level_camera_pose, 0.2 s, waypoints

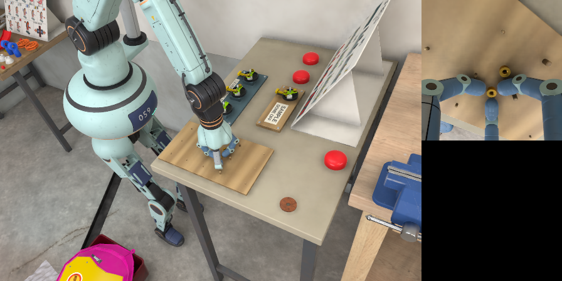R -90 744 629, 0 100 1, 87 0 -50, 19, tips 0 -17 133, 15 8 133, -15 9 133. Base. Camera 744, -11 72 68, 99 16 0
R478686407500600501587500450019t500500500i500500500m500500500 B500500500

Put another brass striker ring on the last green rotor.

R477686407500600501587500450012t500505500i495498500m504498500
